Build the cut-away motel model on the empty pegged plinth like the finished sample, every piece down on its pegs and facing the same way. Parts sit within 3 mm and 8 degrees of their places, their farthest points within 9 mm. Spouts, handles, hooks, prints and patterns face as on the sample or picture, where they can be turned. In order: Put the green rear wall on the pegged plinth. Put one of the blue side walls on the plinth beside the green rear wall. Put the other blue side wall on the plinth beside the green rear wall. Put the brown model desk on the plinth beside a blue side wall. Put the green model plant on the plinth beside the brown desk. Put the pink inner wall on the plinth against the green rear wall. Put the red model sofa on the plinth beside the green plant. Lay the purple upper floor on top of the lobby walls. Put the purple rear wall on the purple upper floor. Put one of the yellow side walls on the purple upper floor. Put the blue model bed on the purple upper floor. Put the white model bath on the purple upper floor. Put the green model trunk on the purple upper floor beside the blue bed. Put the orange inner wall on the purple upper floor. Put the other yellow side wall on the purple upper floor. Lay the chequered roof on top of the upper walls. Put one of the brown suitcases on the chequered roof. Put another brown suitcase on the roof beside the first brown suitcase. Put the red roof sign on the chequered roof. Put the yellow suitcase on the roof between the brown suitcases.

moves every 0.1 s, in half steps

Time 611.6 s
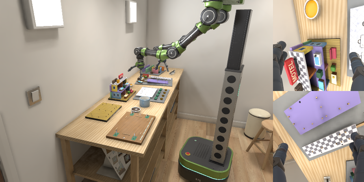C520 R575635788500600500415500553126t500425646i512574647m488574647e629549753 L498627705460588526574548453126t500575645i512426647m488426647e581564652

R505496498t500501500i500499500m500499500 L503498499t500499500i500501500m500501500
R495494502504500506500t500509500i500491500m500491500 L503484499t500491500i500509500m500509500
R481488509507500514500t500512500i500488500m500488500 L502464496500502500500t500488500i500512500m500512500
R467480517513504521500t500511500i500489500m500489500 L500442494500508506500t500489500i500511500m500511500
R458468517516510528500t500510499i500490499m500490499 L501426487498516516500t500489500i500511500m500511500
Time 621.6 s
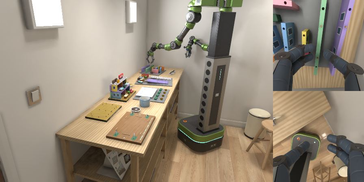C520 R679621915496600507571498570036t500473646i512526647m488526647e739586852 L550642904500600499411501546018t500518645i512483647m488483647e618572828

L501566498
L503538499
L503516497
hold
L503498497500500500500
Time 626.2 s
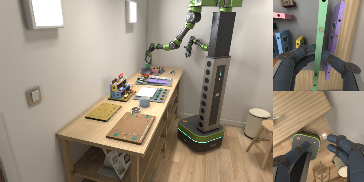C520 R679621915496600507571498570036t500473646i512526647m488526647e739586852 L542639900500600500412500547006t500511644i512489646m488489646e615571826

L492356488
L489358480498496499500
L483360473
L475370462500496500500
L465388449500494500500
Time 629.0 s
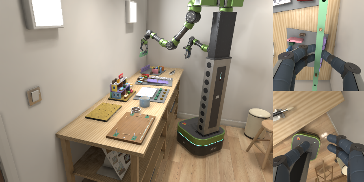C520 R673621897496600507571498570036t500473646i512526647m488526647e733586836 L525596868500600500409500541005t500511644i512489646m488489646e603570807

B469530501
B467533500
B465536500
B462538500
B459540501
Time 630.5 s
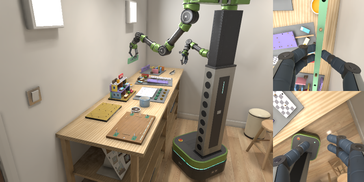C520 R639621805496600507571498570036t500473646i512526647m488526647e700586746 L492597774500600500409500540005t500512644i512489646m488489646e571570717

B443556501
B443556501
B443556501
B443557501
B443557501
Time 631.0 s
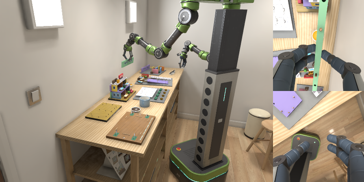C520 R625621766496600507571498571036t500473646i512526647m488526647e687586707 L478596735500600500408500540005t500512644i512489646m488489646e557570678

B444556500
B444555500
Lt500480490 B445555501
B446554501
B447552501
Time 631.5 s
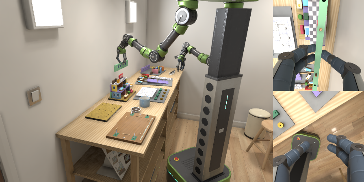C520 R612621728496600507571498571036t500473646i512526647m488526647e673586669 L464596697500600500408500540005t500512644i512489646m488489646e543570639

B448551500
B449550500
B451549500
B453547501
B455545501
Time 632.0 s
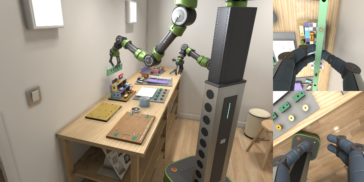C520 R601621697496600507570498571036t500473646i512526647m488526647e661586635 L454596666500600500408500540005t500512644i512489646m488489646e531569605

B457543501
B459540500
B461538500
B464536500
B466533501
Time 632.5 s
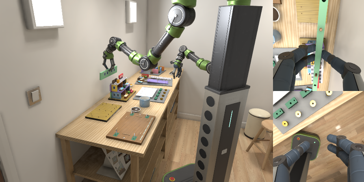C520 R590621667496600507570498571036t500473646i512526647m488526647e651586608 L443596636500600500408500540005t500512644i512489646m488489646e522569577

B469530501
B472528500
B475525500
B478522500
B481519501
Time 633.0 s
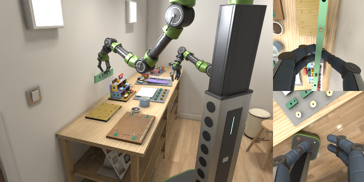C520 R584621649496600507570498571036t500473646i512526647m488526647e645586589 L437597618500600500408500540006t500512644i512489646m488489646e515569559

B484516500
B487513500
B490509500
B494506500
B497503500
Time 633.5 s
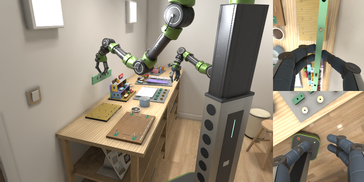C520 R582621642496600507570498571036t500473646i512526647m488526647e642586581 L434596610500600500408500539006t500512644i512489646m488489646e513569550

hold
hold
hold
hold
hold
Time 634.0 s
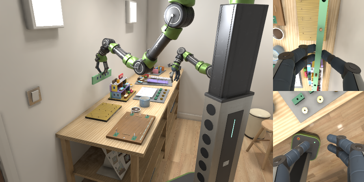C520 R582621643496600507570498571036t500473646i512526647m488526647e642586580 L434597611500600500408500540006t500512644i512489646m488489646e512570550

L490498483500498500500
L475504470499496497500
L460526455498494495500
L455550447498494495500
L457582448500494496500t500480491i500521489m500521489
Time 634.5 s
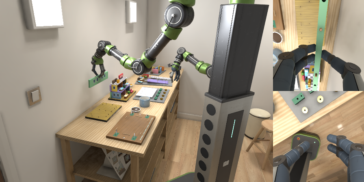C520 R582621642496600507570498571036t500473646i512526647m488526647e642586580 L428602604503600499407503537006t500512644i512489646m488489646e509569548

L467604454500496496500
L477618467499496497500
L484622476
L492624484500498500500
L495626487
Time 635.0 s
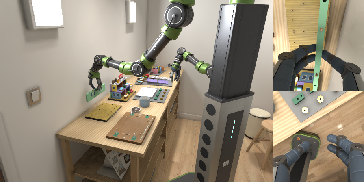C520 R582621642496600507570498571036t500473646i512526647m488526647e642586580 L423628598505600498406505534006t500512644i512489646m488489646e509570544

L497620490
L498610495
L502586496
L503564499
L504536500
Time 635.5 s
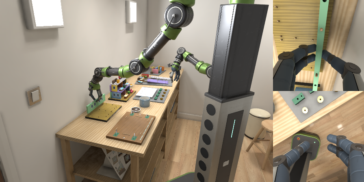C520 R581621642496600507570498571036t500473646i512526647m488526647e642586580 L422648597505600498406505534006t500512644i512489646m488489646e506568545

L503514499
hold
hold
L505504498501500503500
L506508500500500504500
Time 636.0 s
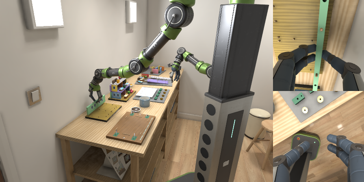C520 R582621642496600507570498571036t500473646i512526647m488526647e642586580 L422650597504600499406504534006t500512644i512489646m488489646e505567546

L508510501
L506504500
L504504500
L503506497
L503510497
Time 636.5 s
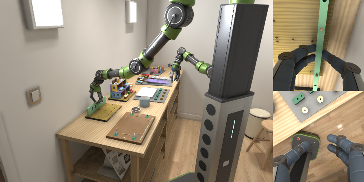C520 R582621642496600507570498571036t500473646i512526647m488526647e642586580 L422652597503600499406503534006t500512644i512489646m488489646e506567546

L503512497
L503514497
L505512498
hold
hold
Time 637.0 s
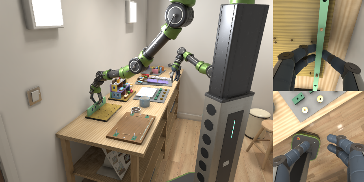C520 R582621642496600507570498571036t500473646i512526647m488526647e642586580 L422654597502600499406503534006t500512644i512490645m488490645e505566546

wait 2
L503504497t500489496i500511496m500511496
Lt500501500i500501500m500501500
L503502499t500502500i500499500m500499500
L501500498t500502500i500497500m500497500
L500496500t500503500i500496500m500496500
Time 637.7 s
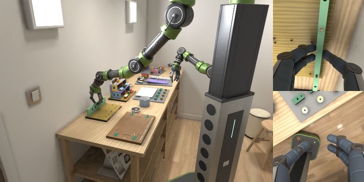C520 R582621642496600507570498571036t500473646i512526647m488526647e642586580 L422655597503600498406503534010t500515645i512488646m488488646e504566547

L502490501t500508500i500491500m500491500
L508476501t500511500i500488500m500488500
L519458506
L544444518t500505501
L570440531501498503500m500497501
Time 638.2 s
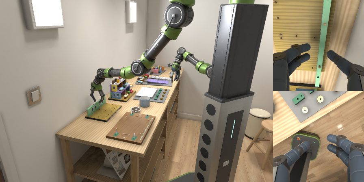C520 R581621642496600507570498571036t500473646i512526647m488526647e642586580 L426648599503600499406503534034t500526645i512475646m488475646e508569545

L597448544i500499501
L613460551
L624472555
L627482554500502500500
L628490551
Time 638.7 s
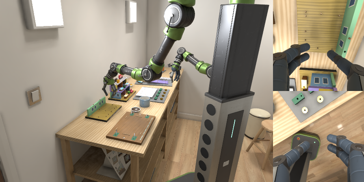C520 R582621642496600507570498571036t500473646i512526647m488526647e642586580 L450641610501600499406501534036t500527646i512474647m488474647e525578543

L629494549502504501500
L622498546
L613498542502502501500
L590498533500502500500
L570500524500502500500
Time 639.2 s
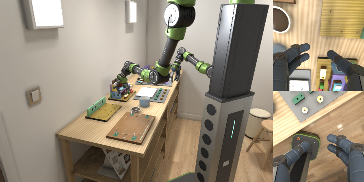C520 R582621642496600507570498571036t500473646i512526647m488526647e642586580 L473641619500600500407500536036t500527646i512474647m488474647e537583540

L540498514
hold
hold
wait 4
L501500498
hold
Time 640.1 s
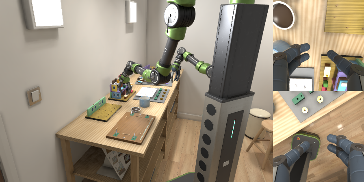C520 R582621642496600507570498571036t500473646i512526647m488526647e642586580 L476641620500600500407500536036t500527646i512474647m488474647e538583540

hold
hold
hold
B502498500
B504496500
B508492500
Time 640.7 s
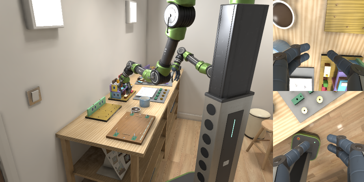C520 R582621643496600507570498571036t500473646i512526647m488526647e642586581 L477641621500600500407500536036t500527646i512474647m488474647e539583541

B511489500
B515485500
B518482500
L504498500 B521478500
B524475500
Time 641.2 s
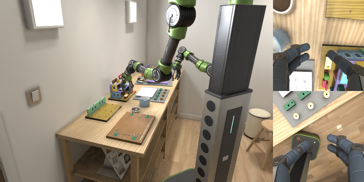C520 R586621654496600507570498571036t500473646i512526647m488526647e646586592 L480641632500600500407500536036t500527646i512474647m488474647e542583552

B527473499
B530470499
B533467500
B536464500
B538462500
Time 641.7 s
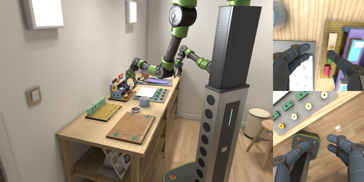C520 R594621677496600507570498571036t500473646i512526647m488526647e653586613 L489641655500600500407500536036t500527646i512474647m488474647e550583573

B540459499
B543457500
B545454499
B547453500
B548451499
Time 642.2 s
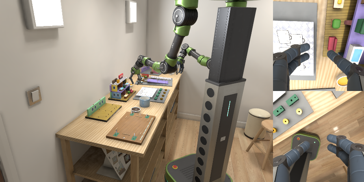C520 R605621708496600507570498571036t500473646i512526647m488526647e664586643 L500641686500600500407500536036t500527646i512474647m488474647e561583603

B551449500
B552447499
B553447500
B554446499
B555445500
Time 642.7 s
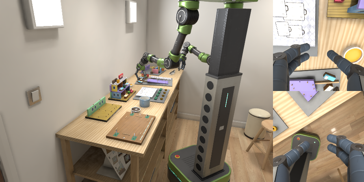C520 R618621744496600507571498571036t500473646i512526647m488526647e677586678 L513641723500600500407500537036t500527646i512474647m488474647e573583638

B556443499
B556443500
B556443499
B556444500
B556443499
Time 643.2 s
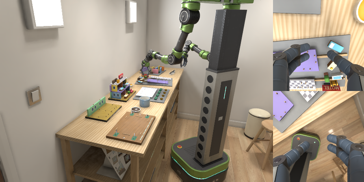C520 R633621783496600507571498571036t500473646i512526647m488526647e691586717 L527641762500600500407500537036t500527646i512474647m488474647e587583677

B556443500
B556444499
B555445500
B554446499
B552447500
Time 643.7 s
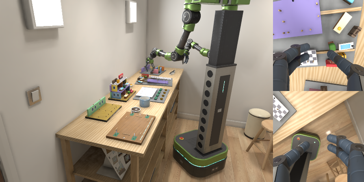C520 R647622821496600507571498571036t500473646i512526647m488526647e705586755 L541641800500600500407500537036t500527646i512474647m488474647e601583715

B551448499
B550450500
B548452499
B546454500
B544455499
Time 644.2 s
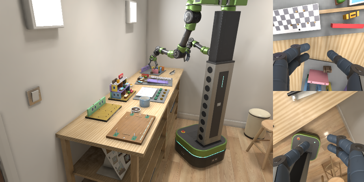C520 R659622854496600507571498570036t500473646i512526647m488526647e717586788 L553641833500600500407500537036t500527646i512474647m488474647e613583749

B542457500
B540460500
B537463500
B535465499
B532468499
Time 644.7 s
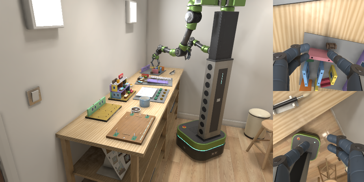C520 R669621880496600507571498570036t500473646i512526647m488526647e727586815 L563641859500600500407500537036t500527646i512474647m488474647e623583776

B529471500
B525474500
B523476500
B520480500
B517483500
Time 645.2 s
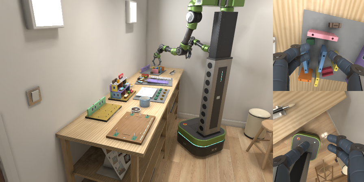C520 R674621895496600507571498570036t500473646i512526647m488526647e734586832 L569641874500600500407500537036t500527646i512474647m488474647e630583793

B513487500
B510490500
B507494500
hold
hold
